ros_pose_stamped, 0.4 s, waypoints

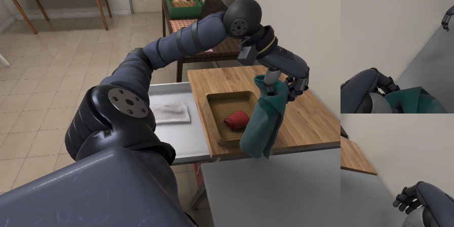R 437 -291 1012, 42 14 -90, 85 28 44, 39, tips 15 20 124, 21 74 125, 4 74 125, -12 75 122, -28 77 109. L 472 186 1149, 17 -20 -97, -64 72 -26, 9, tips 12 -38 122, 21 -62 125, 4 -64 125, -13 -60 122, -28 -60 109. Base. Head 62 52. Camera 86 66 1449, 29 54 -79, 88 -47 0
right_pose: {position: {x: 0.4372, y: -0.2908, z: 1.0120}, orientation: {x: 0.572, y: 0.788, z: 0.183, w: 0.132}}
right_gripper: {position: 0.0395}
right_thumb: {thumb_x: 0.0148, thumb_y: 0.0197, thumb_z: 0.1243}
right_index: {index_x: 0.0212, index_y: 0.0742, index_z: 0.1252}
right_middle: {middle_x: 0.0039, middle_y: 0.0743, middle_z: 0.1252}
right_ring: {ring_x: -0.0124, ring_y: 0.0747, ring_z: 0.1218}
right_little: {little_x: -0.0277, little_y: 0.0765, little_z: 0.1095}
left_pose: {position: {x: 0.4723, y: 0.1864, z: 1.1494}, orientation: {x: -0.352, y: 0.927, z: -0.124, w: 0.043}}
left_gripper: {position: 0.0093}
left_thumb: {thumb_x: 0.0118, thumb_y: -0.0384, thumb_z: 0.1221}
left_index: {index_x: 0.0206, index_y: -0.0615, index_z: 0.1248}
left_middle: {middle_x: 0.0038, middle_y: -0.0638, middle_z: 0.1250}
left_ring: {ring_x: -0.0130, ring_y: -0.0601, ring_z: 0.1223}
left_little: {little_x: -0.0275, little_y: -0.0602, little_z: 0.1093}
base: {forward: 0.0000, left: 0.0000, turn_left: 0.000}
head: {pan: 1.082, tilt: 0.907}

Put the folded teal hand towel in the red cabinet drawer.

right_pose: {position: {x: 0.4370, y: -0.2908, z: 1.0120}, orientation: {x: 0.572, y: 0.788, z: 0.183, w: 0.133}}
right_thumb: {thumb_x: 0.0149, thumb_y: 0.0195, thumb_z: 0.1243}
right_index: {index_x: 0.0212, index_y: 0.0742, index_z: 0.1251}
right_middle: {middle_x: 0.0040, middle_y: 0.0743, middle_z: 0.1251}
right_ring: {ring_x: -0.0124, ring_y: 0.0748, ring_z: 0.1217}
right_little: {little_x: -0.0277, little_y: 0.0767, little_z: 0.1094}
left_pose: {position: {x: 0.4522, y: 0.2476, z: 1.1368}, orientation: {x: -0.419, y: 0.900, z: -0.113, w: 0.049}}
left_gripper: {position: 0.0000}
left_thumb: {thumb_x: 0.0174, thumb_y: -0.0522, thumb_z: 0.1168}
left_index: {index_x: 0.0200, index_y: -0.0521, index_z: 0.1213}
left_middle: {middle_x: 0.0040, middle_y: -0.0582, middle_z: 0.1229}
left_ring: {ring_x: -0.0126, ring_y: -0.0586, ring_z: 0.1220}
head: {pan: 1.079, tilt: 0.906}
